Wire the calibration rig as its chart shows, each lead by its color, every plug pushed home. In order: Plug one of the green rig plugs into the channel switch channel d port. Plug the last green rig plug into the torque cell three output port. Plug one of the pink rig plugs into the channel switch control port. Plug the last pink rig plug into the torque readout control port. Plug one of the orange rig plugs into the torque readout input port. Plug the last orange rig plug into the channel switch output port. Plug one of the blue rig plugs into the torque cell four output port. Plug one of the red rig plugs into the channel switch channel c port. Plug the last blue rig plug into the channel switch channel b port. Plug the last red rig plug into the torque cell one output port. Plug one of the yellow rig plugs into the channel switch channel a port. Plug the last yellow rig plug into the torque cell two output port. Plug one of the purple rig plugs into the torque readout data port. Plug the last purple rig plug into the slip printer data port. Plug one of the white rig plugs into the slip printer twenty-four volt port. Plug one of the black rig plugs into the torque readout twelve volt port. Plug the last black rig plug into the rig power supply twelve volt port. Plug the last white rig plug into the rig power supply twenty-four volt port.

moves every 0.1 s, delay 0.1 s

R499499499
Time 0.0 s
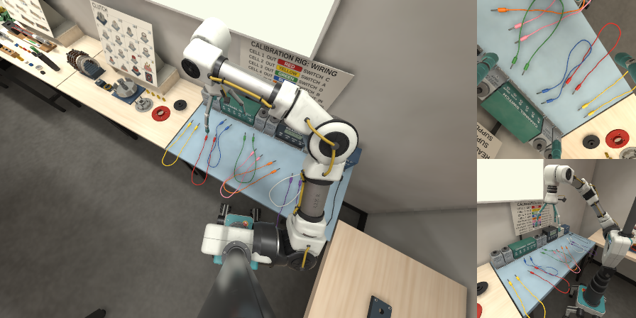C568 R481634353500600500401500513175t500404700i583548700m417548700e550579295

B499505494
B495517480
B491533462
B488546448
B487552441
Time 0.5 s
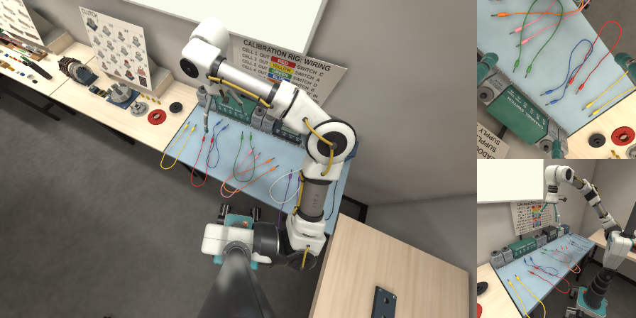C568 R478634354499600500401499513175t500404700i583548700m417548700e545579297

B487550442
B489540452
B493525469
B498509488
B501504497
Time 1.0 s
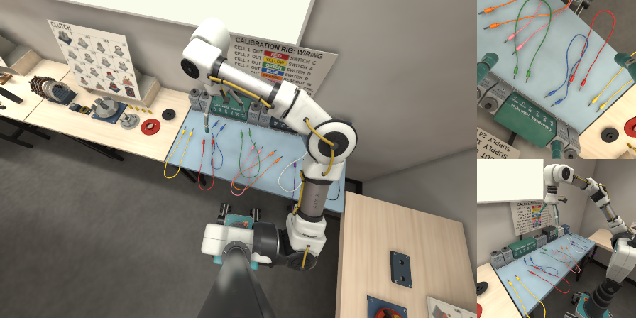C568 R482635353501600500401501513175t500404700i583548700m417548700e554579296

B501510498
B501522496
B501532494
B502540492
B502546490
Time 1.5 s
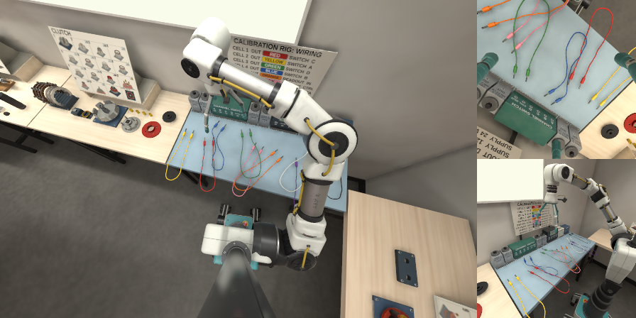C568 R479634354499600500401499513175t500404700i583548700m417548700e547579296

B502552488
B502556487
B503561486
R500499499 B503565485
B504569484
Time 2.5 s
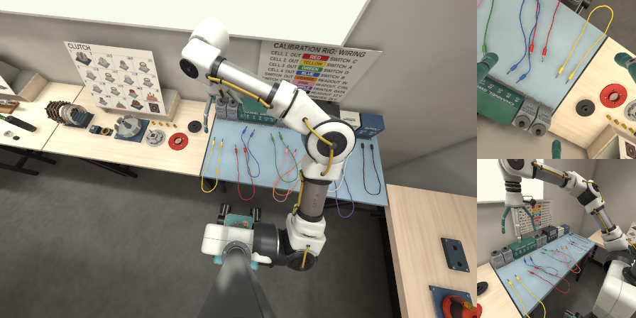C568 R480634353500600500401500513175t500404700i583548700m417548700e551579296

B504573484
B503570484
B503567484
B503563485
B503557487
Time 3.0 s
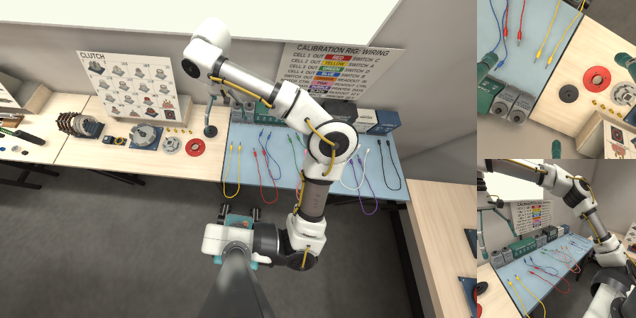C568 R481634353500600500401500513175t500404700i583548700m417548700e553579295

B502551489
B502545490
B502539491
B501531493
B501523495
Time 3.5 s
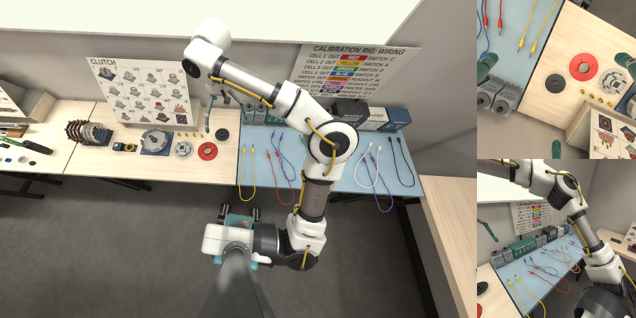C568 R481634353500600500401500513175t500404700i583548700m417548700e553579295

B501514497
B500506498
hold
hold
hold
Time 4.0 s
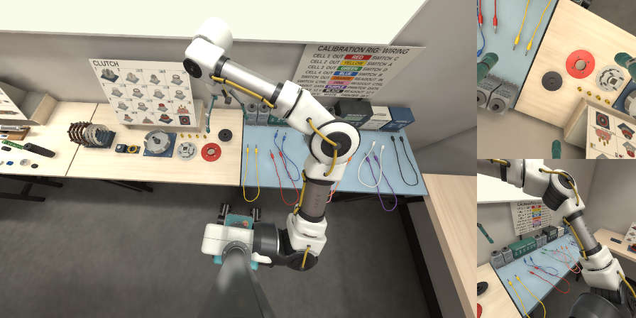C568 R482634353500600500401500513175t500404700i583548700m417548700e552579295

hold
hold
hold
hold
hold
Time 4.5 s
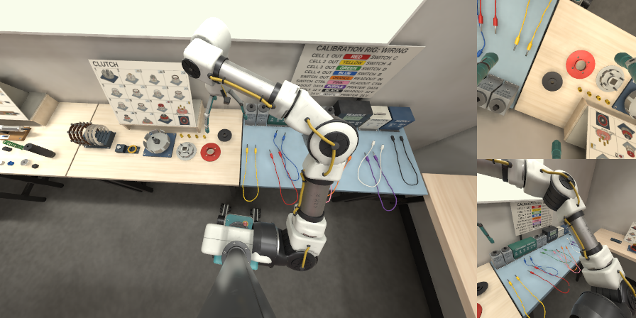C568 R481634353500600500401500513175t500404700i583548700m417548700e550579295

R509500498502500500500t500505500i496498500m504498500
R522500497504500499500t500510500i491495500m509495500
R538500496506501499500t500512500i490494500m510494500e540494488
R550499495506501499500t500511500i491494500m509494500e549494484
R559500495506501499500t500511500i491495500m509495500e555496481
R564501495506500499500t500511500i490495500m510495500e559499479
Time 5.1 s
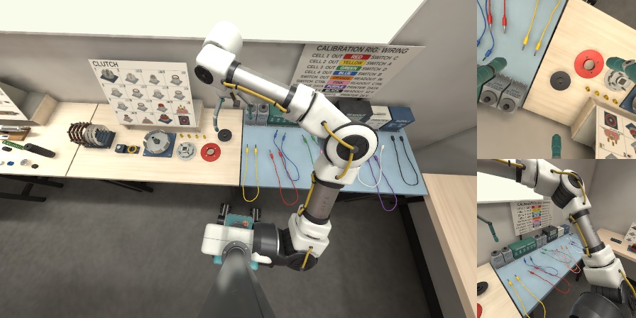C568 R491635353501600505401500514152t500418700i572541700m428541700e561577292

R568502496506500499500t500511500i490495500m510495500e560503478
R568503495506501499500t500511500i491494500m509494500e559506476
R568504495506501498500t500511500i491494500m509494500e557509475
R568505495506501498500t500511500i490494500m510494500e556512474
R568506496506501498500t500511500i490495500m510495500e554515473
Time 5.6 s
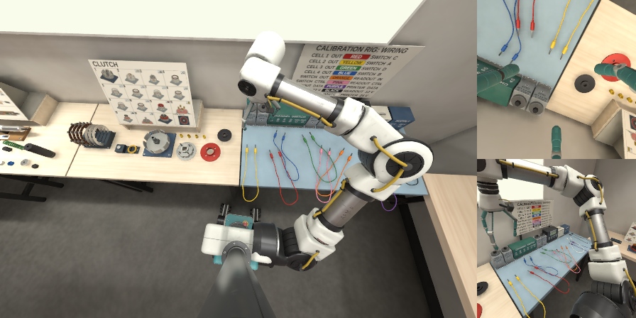C568 R517636352502599513401500514116t500436700i556532700m444532700e584578283

R568507496506501498500t500511500i490495500m510495500e553518472
R568509496506501498500t500511500i490494500m510494500e552521471
R567510496506500498500t500512500i490494500m510494500e550524470
R567512496506500498500t500512500i490494500m510494500e549528470
R567513496506500499500t500512500i490494500m510494500e547531469
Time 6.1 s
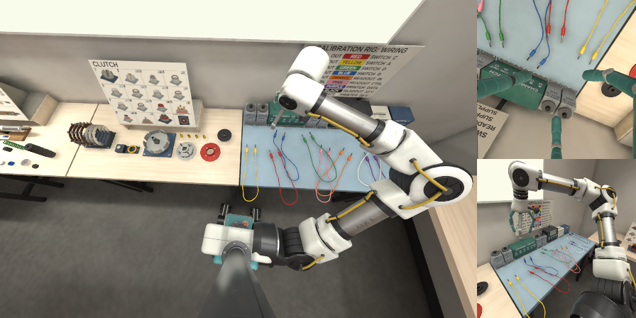C568 R545639352503598522401500515079t500455700i540523700m460523700e605585272

R566515497506501499500t500512500i489494500m511494500e545533469
R566516497506501498500t500513500i489494500m511494500e542535469
R565519497506501498500t500511500i489494500m511494500e539538469
R564522497506501498500t500506500i495497500m505497500e537541469
R563526497506501498500t500503500i495497500m505497500e535544469
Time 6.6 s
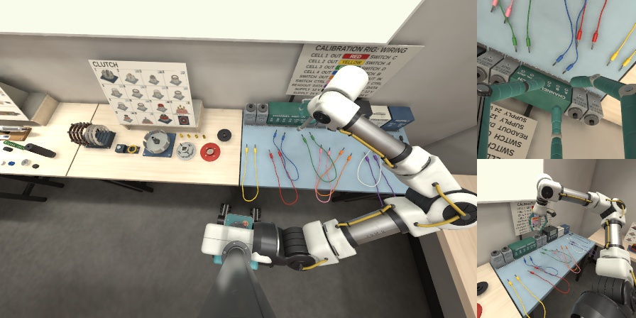C568 R571645352505595530401500516040t500476700i524514700m476514700e622598260

R562529498507501498500t500505498i494496498m506496498e532545468
R560533498507501498500t500501500i498499500m502499500
R557536499507501498500t500499500
R553542499506501498500
R549547500506501498500
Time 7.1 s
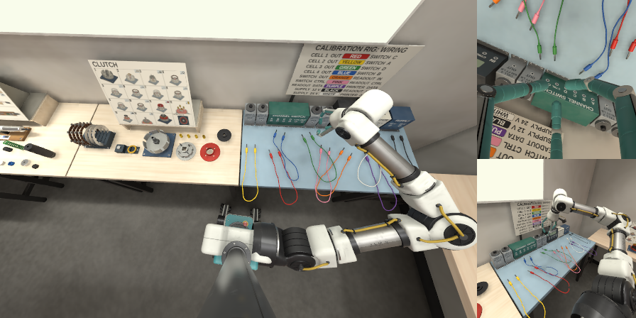C568 R596657352507592538401500517029t500479699i518511699m482511699e634615247

R542553501506501499500
R536557501506501499500
R527558501507501499500
R518556501507501498500
R510548501507500498500
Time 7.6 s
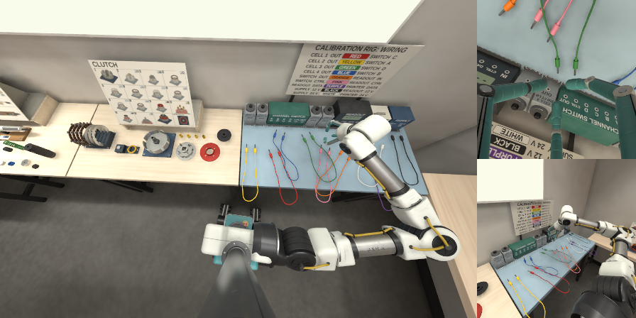C568 R613678354508589545402500518031t500478699i519511700m481511700e640633237

R504537501506500498500
R500523500505500499500
R499511499
hold
hold
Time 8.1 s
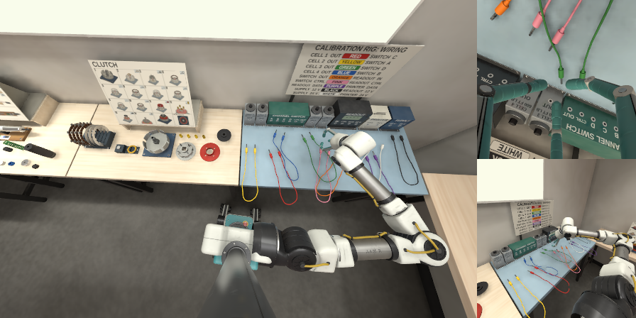C568 R616692355510585552402500518031t500478699i519511700m481511700e641642232

hold
hold
hold
R498498499
R498497499
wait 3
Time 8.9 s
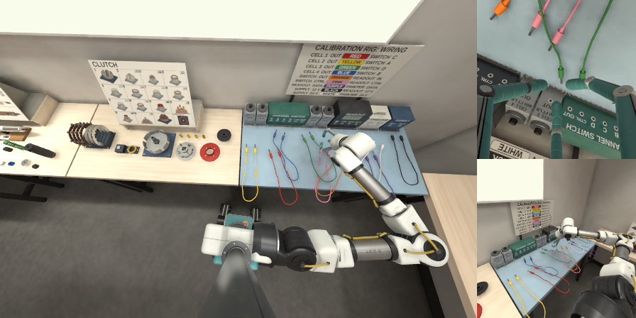C568 R616692355510585552402500518031t500478699i519511700m481511700e641642232

Rt500488500i489493500m511493500
hold
hold
hold
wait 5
R498504505500495500500
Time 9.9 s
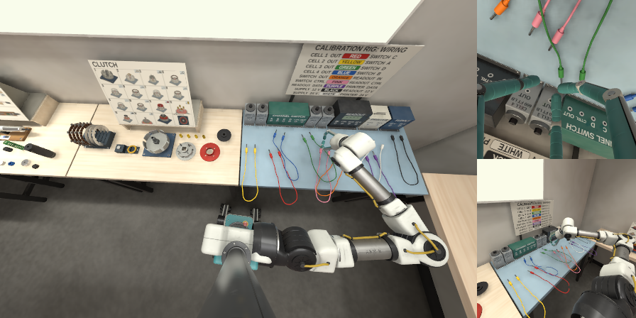C568 R616692355510585552402500518021t500466699i508504700m492504700e641642232

R498510511500489500500
R498518520500484500500
R498523526500482500500
R498528531500481500500
R497531534500481500500
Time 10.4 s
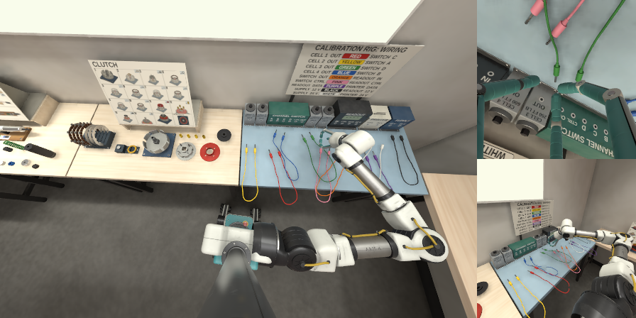C568 R615698361501585553400500502021t500466699i508504700m492504700e641641234

R498533532501481500500
R498532529501481500500
R499528521501482500500
R500522514501483500500
R500514506501488500500
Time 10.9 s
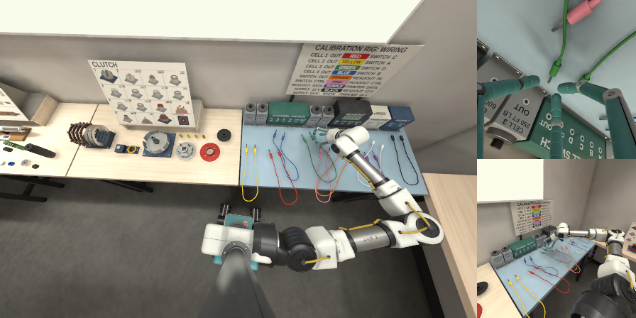C568 R614711373487585551403500476021t500466699i508504700m492504700e639638245

hold
hold
R499499499500499499500
hold
hold
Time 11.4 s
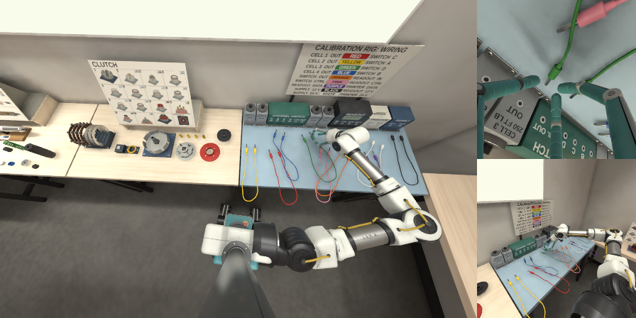C568 R614714374483585550405500468021t500466699i508504700m492504700e639639247

hold
R498509499
R498520499500499500500
R498526499
R499524499
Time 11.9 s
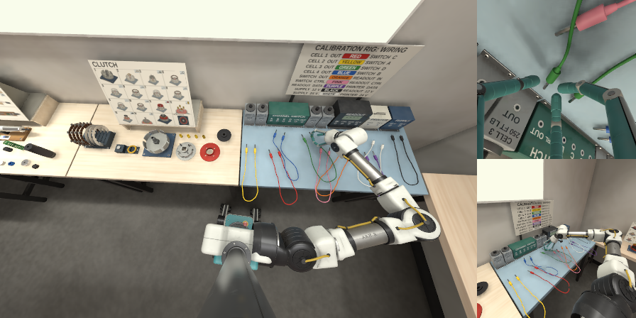C568 R614718374483585550406500467021t500466699i508504700m492504700e639639247

R499518499
R498513499
hold
Ri502501501
Ri506502502
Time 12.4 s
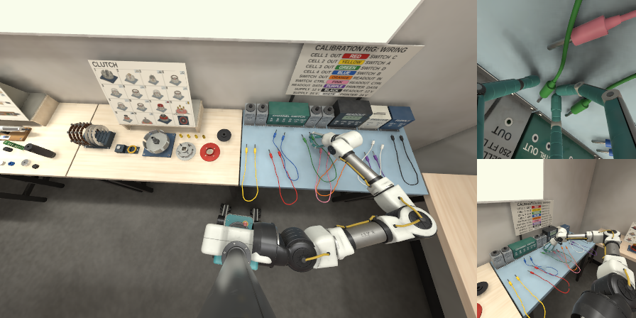C568 R614724374483585550406500467019t500466699i504503698m492504700e639641249

R499502499i509504504
Ri512505505
Rt500501501i515506506
Rt500505500i504501501
Rt500511500i503501501
Rt500513500
Rt500512500
Rt500513500
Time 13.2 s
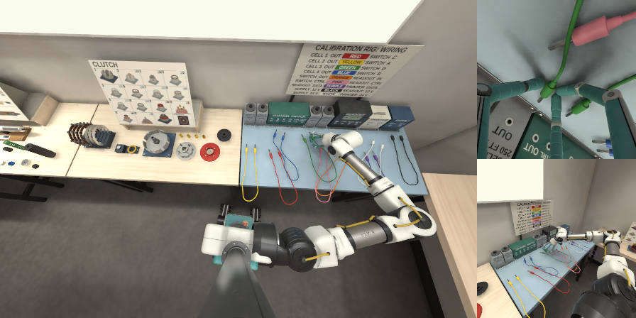C568 R614724375483585550406501467013t500476700i504504698m492504700e639641249

Rt500506498i495495498m509495497
Rt500518492i478485488m526485487
Rt500530486i464477477m539477476
Rt500533486i462477476m539477475
Rt500533486i462476475m540476473
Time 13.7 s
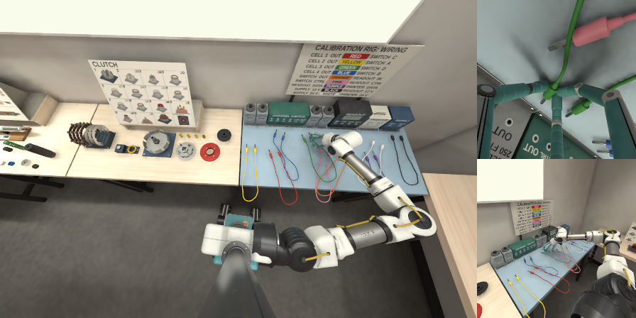C568 R614724374483585550406501467006t500482698i503504697m495503699e639641249

Rt500533486m541475473
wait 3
Rm541475472
hold
R498496498
R497488498
R494476499500502500500
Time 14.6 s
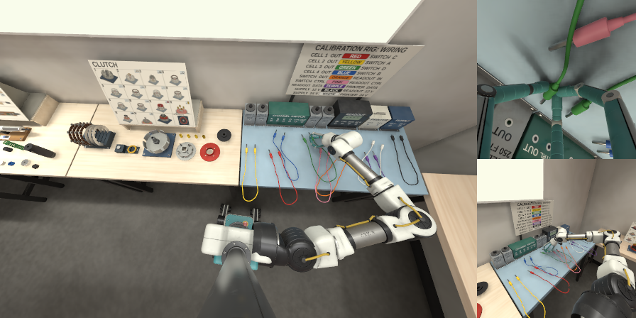C568 R614724374483585550406500467006t500483698i502504697m496503699e639641249

R489463502501505499500t500526491i470480482m533480480
R478457504501508498500t500522492i474482485m529482483
R466457507500509497500e495485513
R453463511500510497500t500523492e493482522
R443474513500510497500e489480532
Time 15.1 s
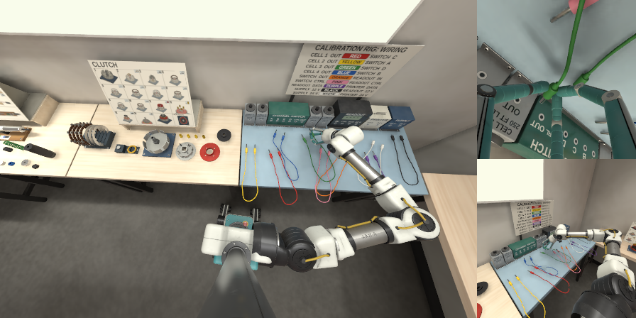C568 R609712375487585552404502473006t500482698i503504697m495504699e639639249

R438487515500510497500
R435497516501510497500
R439506517501509497500
R446514517501509497500
R458520515501509497500
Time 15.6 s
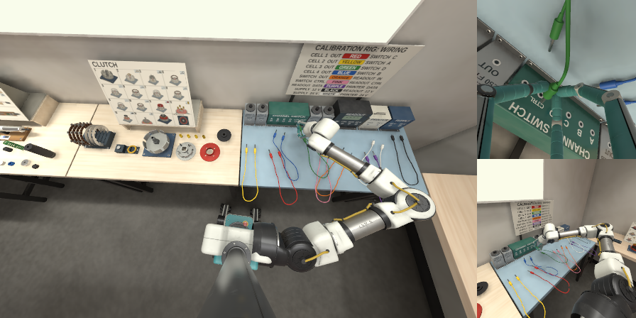C568 R587707381498585552401506487006t500482698i503504697m495504699e633632264

R472523512501510497500e482503535
R484519508501508498500e487503526
R492511504
R497504501501502499500
hold
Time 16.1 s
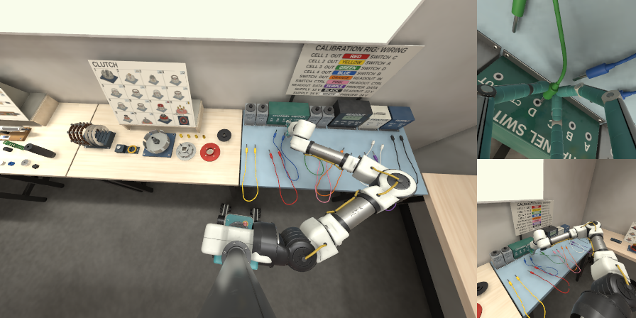C568 R577715386507585553401510498006t500482698i503504697m495504699e627632278

hold
hold
R498499499500501500500
R498499501501505500500
R497499503502508500500
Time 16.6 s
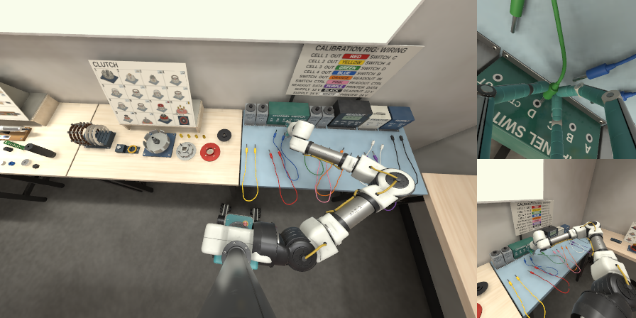C568 R577715387508584553401510499006t500482698i503504697m495504699e626632278

R498499505502508500500
R498499506
R499498506
R499498507
R499498507
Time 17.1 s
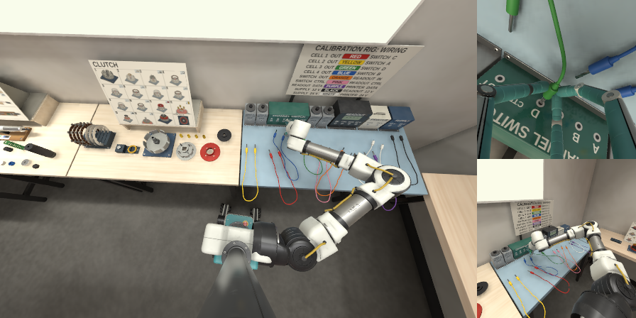C568 R577716389512583554401510507006t500482698i503504697m495504699e625633281

R499498507
R499498506
R499498506
R499498507
R499498508t500525491i471481483m532481481
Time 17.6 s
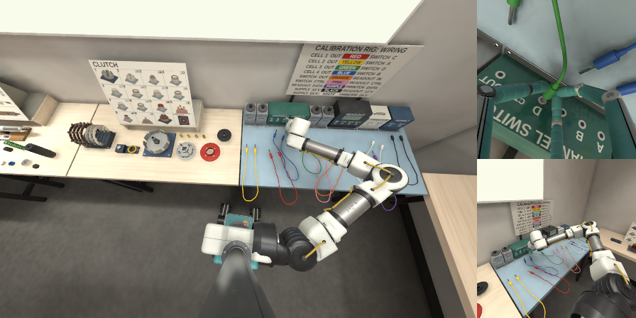C568 R577715392512583554401510507006t500482698i503504697m495503699e623633283

R500498509t500528489i467479480m535479478
R500498509t500532487i463477476m539477475
R499499509t500533486i461476474m541475473
R499498509
R499498510
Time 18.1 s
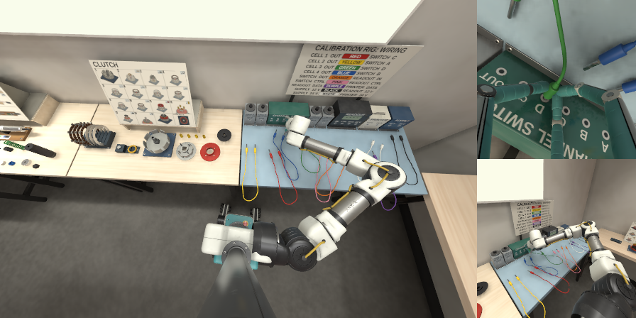C568 R577715395513584553401510507005t500483698i503504697m497503698e622633285

R499498511i461476474
R499498513
R499499512
hold
R498498506
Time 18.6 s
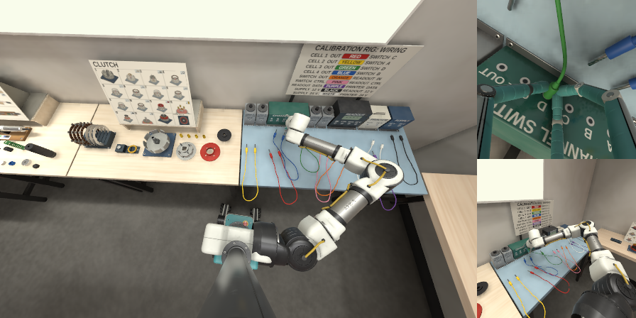C568 R577715398513584553401510508005t500482698i504503697m497503698e621633287

hold
hold
R498498499m539476473
R498498494
R498498494
hold
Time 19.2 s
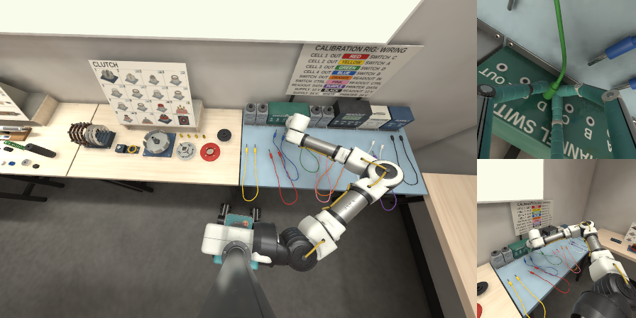C568 R577715397513583554401510508005t500482698i503503697m497503698e621633286

R497498495t500530488i465478478m536478476
Rt500533486i461476474m540476473
hold
hold
Rt500486500i505501502m496501501
Rt500487500
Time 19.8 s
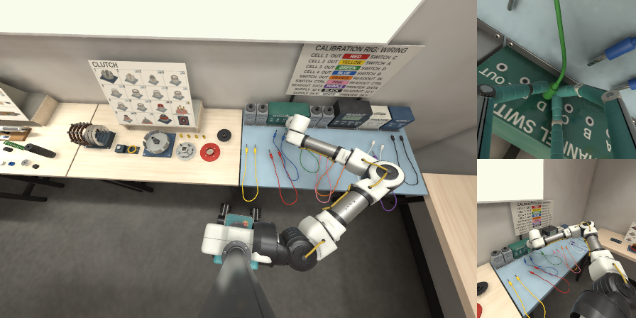C568 R577715396512583554401510507006t500482698i503503697m496503699e622633285

Rt500487500
Rt500487501
Rt500494501
Rt500498501
Rt500502501
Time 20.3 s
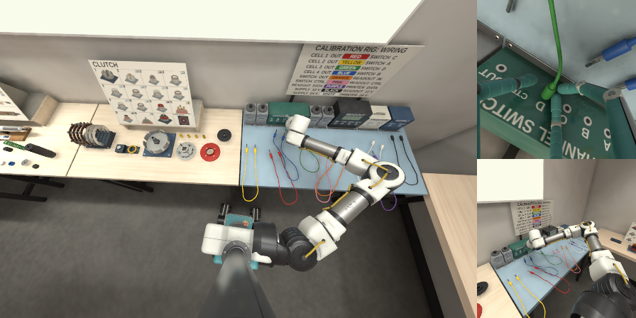C568 R577715395512583554401510507023t500463698i507504699m492504699e622633285

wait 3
R500489494e503494494
R503480488500499500500e508491488
R514472478500494501500e519491468
R527473469499489502500e528497452
R542481462499485503500e535504436
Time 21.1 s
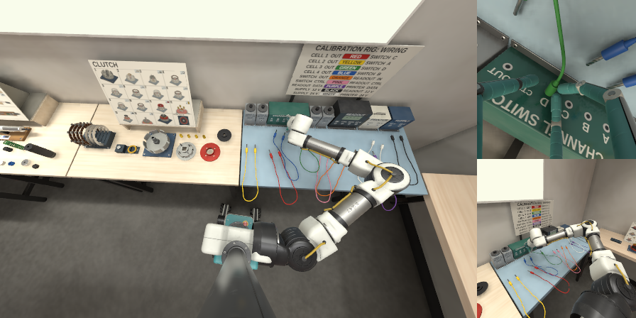C568 R578711393511583554401510506022t500465699i507504699m492504699e624631281

R550492459498483504500
R551504461498482505500
R547512466498481505500
R536519475499481505500
R524521483499482504500
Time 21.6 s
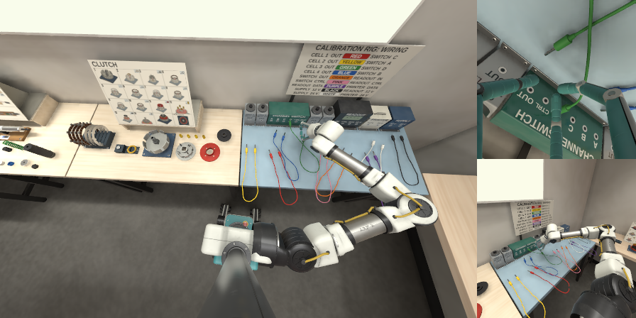C568 R595708378495585553402504483022t500465699i507504699m492504699e636634256

R512516491
R504509496499493501500
hold
R499499499
hold
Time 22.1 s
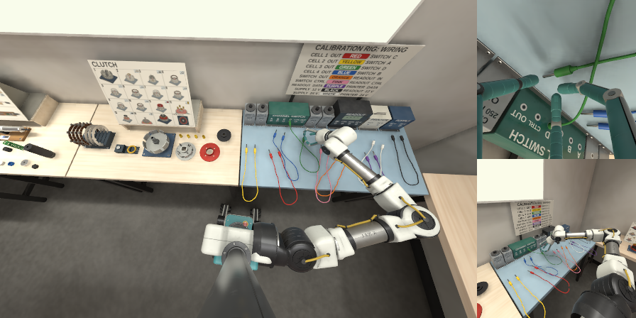C568 R601714374483585550405500467022t500465699i507504699m492504699e638638250

hold
R496499497500507500500
R493501496500514500500
R490504493500520500500e500501501
R489506493500522500500
R489508493500523500500
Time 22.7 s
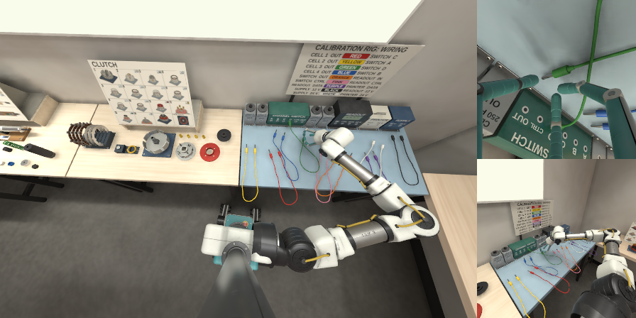C568 R600714373488585552402500478022t500465699i507504699m492504699e638639250

R490510495500523500500e498510509
R492509497501523500500e497510515
R493509499501522500500
R495511500501516500500
R497514500500509500500
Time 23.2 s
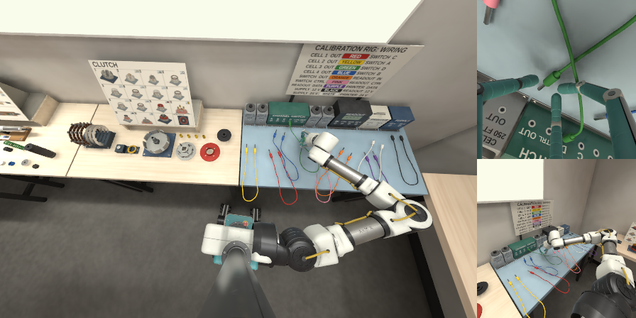C568 R598719372505585553400500509022t500465699i507504699m492504699e638641254

R498515500
R499513499
hold
hold
R500502499i505500502
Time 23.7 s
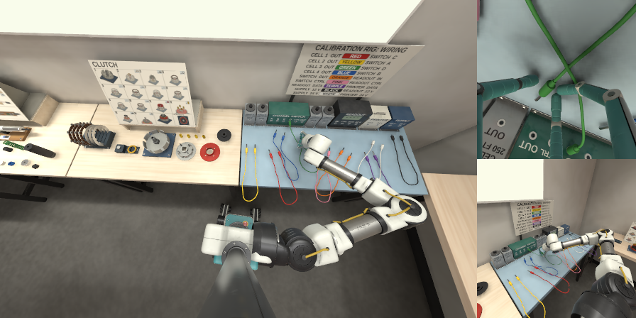C568 R597724372509585552401500517021t500465699i505504698m492504699e637642257

Ri508501503
Ri511502505
Rt500500501i513501505
Rt500505500i503501501
Rt500511500
Rt500513500
